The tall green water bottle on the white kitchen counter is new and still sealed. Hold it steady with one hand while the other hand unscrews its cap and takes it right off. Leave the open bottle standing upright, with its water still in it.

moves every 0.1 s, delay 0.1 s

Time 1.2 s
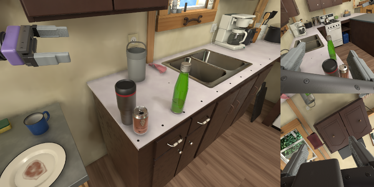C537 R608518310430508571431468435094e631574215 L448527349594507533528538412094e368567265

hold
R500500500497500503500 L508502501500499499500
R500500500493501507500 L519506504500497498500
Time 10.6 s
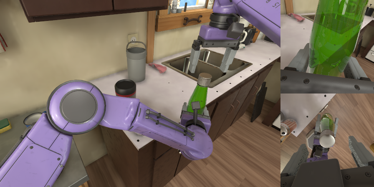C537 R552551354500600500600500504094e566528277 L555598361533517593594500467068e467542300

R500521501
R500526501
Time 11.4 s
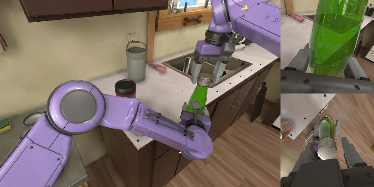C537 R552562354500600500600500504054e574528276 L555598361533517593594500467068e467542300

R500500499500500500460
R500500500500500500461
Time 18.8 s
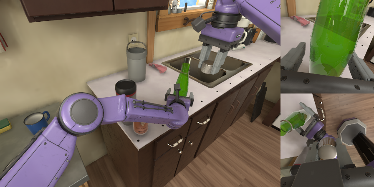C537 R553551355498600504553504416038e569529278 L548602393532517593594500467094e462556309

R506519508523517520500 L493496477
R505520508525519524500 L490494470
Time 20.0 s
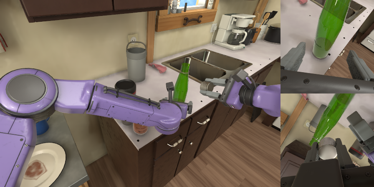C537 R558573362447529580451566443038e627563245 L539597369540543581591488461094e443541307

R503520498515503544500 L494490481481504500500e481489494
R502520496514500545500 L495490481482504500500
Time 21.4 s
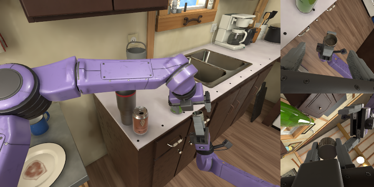C537 R553596349474412540457474414038e610608264 L545585344545584530588463470094e439537305

R499501499
hold
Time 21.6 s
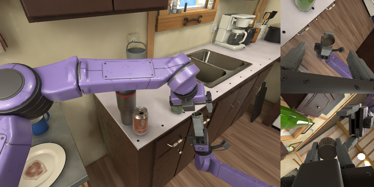C537 R553597349475411538460474412038e608610265 L546585344545584530588463471094e440537305

L500500500
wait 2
L500500500
R500500501 L500500501
hold
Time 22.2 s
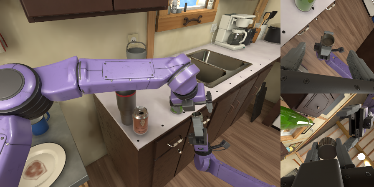C537 R553597349475411538460474412038e608610265 L546585344545584530588463471094e440537305

hold
hold
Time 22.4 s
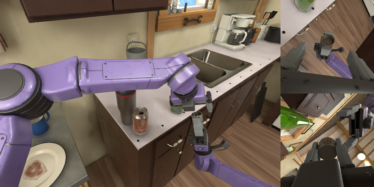C537 R553597349475411538460474412038e608610265 L546585344545584530588463471094e440537305

L506510503
L511520507
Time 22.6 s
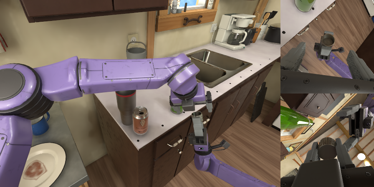C537 R553597349475411538460474412038e608610265 L546585344545584530588463471094e440537305

L516529510
L517530511
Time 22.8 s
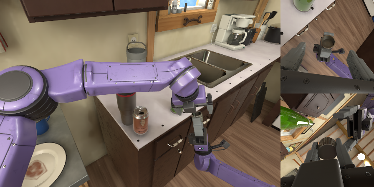C537 R553597349475411538460474412038e608610265 L548589345545584530588463471094e442539306

L515528510
L512523508
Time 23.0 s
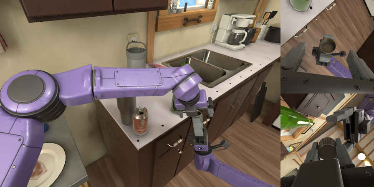C537 R553597349475411538460474412038e608610265 L551594347545584530588463471094e445542307

L508517506
L506511504500500499460
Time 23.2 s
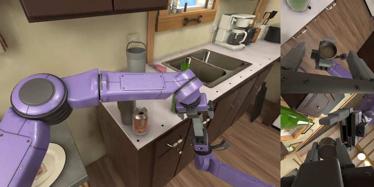C537 R553597349475411538460474412038e608610265 L553598349545584530588463471094e448544308

L504506502500500499460
L502503501500500500460
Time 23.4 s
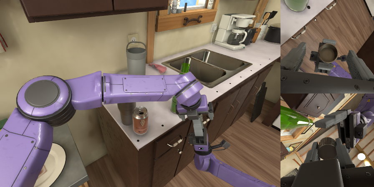C537 R553597349475411538460474412038e608610265 L554600349545584530588463471076e449546308

L500501500500500500460
L500500500500500500460
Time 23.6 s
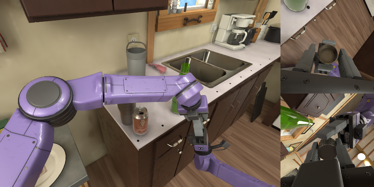C537 R553597349475411538460474412038e608610265 L555601349545584530588463471039e450546308

R500499500 L499500500500500500490
R500499500500500501528 L499500500500500500490
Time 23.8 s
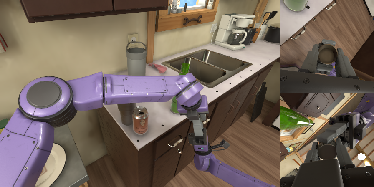C537 R553597349475411538460474412038e608610265 L555601349545584530588463471038e450546308

L499500500500500500490
hold
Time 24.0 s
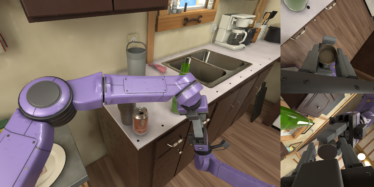C537 R553597349475411538460474412066e608610265 L554601349545584530588463471038e450546308

hold
R500501499 L500498500
R502506497 L498491503
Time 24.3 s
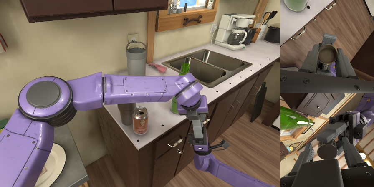C537 R553597349475411538460473412066e608610265 L554601349545584530588463471038e450546308

R504513494 L494483508501499501500
R508522490 L485483515505493507500
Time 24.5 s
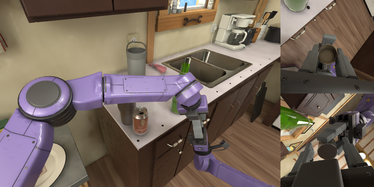C537 R553597349475411538460473412066e608610265 L554600350545584530588463471038e450546308

R510528487500500500528 L475489522509485513500
R514531485 L462502530513479517500
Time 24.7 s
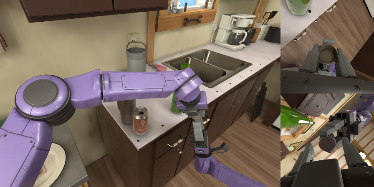C537 R554600348475411538460473412066e608611264 L553597352543584532589465472038e450544307

R516531485 L452515536515476518500e514480484
R517529487 L446527538516475518500e515488488
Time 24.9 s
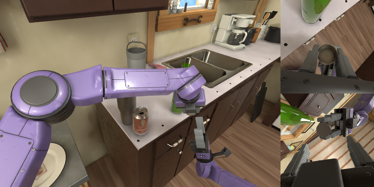C537 R556606345475411538460473412094e608614262 L547596357530585542595476481038e452540305

R516525489 L447535535515475516500e519496492
R513518491 L459541527513478513500
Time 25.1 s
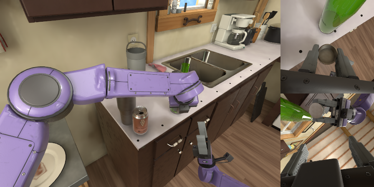C537 R559611343475411538460473412094e608615260 L538600363515583553599487493038e454537303

R510513493 L473543517511483510500
R506506496 L486541508508489506500
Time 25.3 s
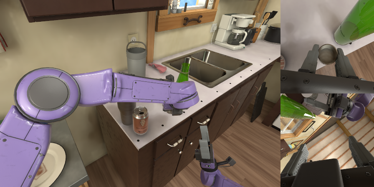C537 R562615341475411538460473412094e608617258 L530607369500579561600495506038e457538302

R503503498 L494536503
L498527501502498501500
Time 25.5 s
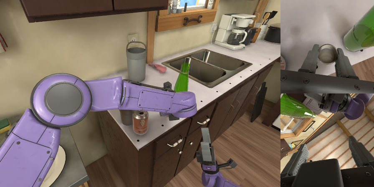C537 R563616340475411538460473412094e608617258 L527614371491576565599500514038e461541302

L499519500
L500510500
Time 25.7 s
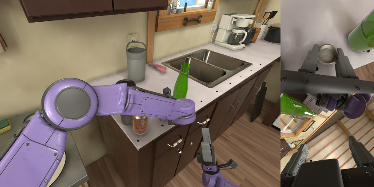C537 R563617340475411538460473412094e608617257 L526620371489575566599500516038e463543303

hold
hold
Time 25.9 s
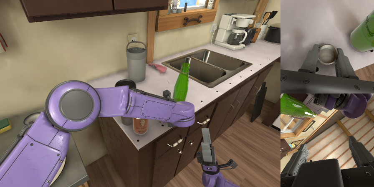C537 R563617340475411538460473412094e608617257 L526622371489574566599500516038e464544303

hold
L499500499500500500528
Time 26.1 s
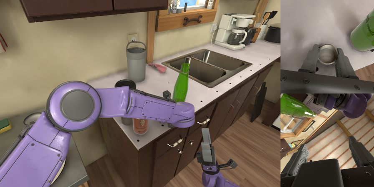C537 R563617340475411538460473412094e608617257 L526622371489574566599500516038e464545303

hold
hold
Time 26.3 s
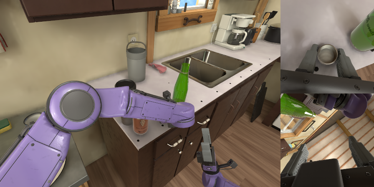C537 R563617340475411538460473412094e608617257 L526622371489574566599500516059e464545303

L500500500
L500498500
L501490496
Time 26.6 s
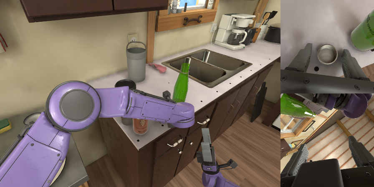C537 R563617340475411538460473412094e608617257 L526622371489574566599500516066e464544303

L502479491
L503466482
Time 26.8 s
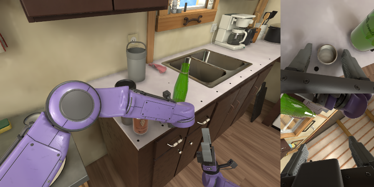C537 R563617340475411538460473412094e608617257 L526622370489574566599500516066e463544303

L504457476500500500528
L505452470
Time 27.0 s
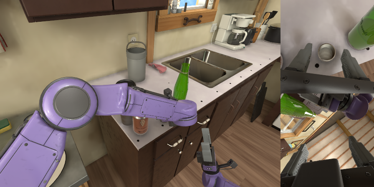C537 R563617340475411538460473412094e608617257 L527617368489574566599500516066e463541301

L505452468
L505456468
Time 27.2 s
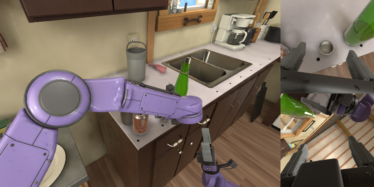C537 R563617340475411538460473412094e608618257 L528608363489574566599500516094e461535299

L505462470e497476479
L504471476
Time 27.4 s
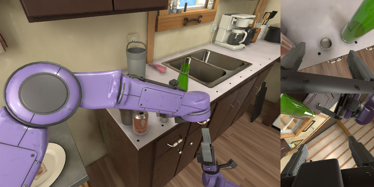C537 R563617340475411538460473412094e608618257 L529600358489574566599500516094e460531295

L503480482
L501489490
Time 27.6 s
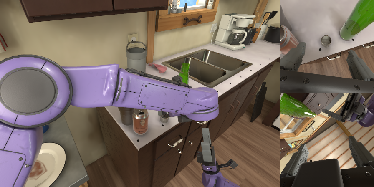C537 R563616340475411538460473412094e608617258 L529594353489574566599500516094e459527292

L500495496
hold
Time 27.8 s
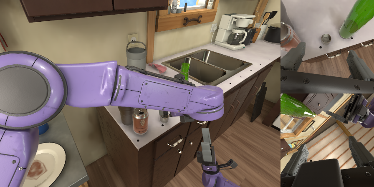C537 R563616340475411538460473412094e608617258 L530592351489574566599500516094e459525290

hold
hold
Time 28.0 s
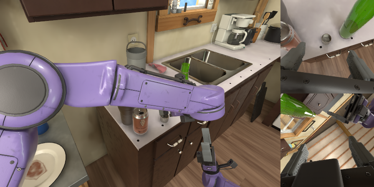C537 R563616340475411538460473412094e608617257 L530592350489574566599500516094e459525290

hold
hold
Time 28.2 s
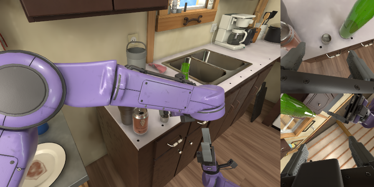C537 R563616340475411538460473412094e608617257 L530591350489574566599500516094e459525290

hold
hold
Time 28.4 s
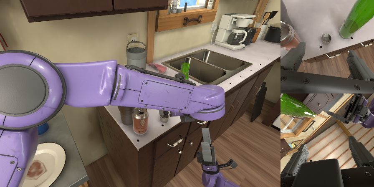C537 R563616340475411538460473412094e608617257 L530592350489574566599500516094e459525290

hold
hold
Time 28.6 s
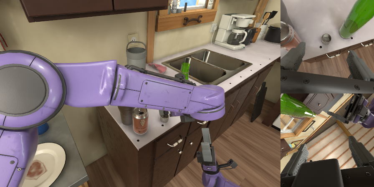C537 R563616340475411538460473412094e608617257 L530592350489574566599500516094e459525290

done
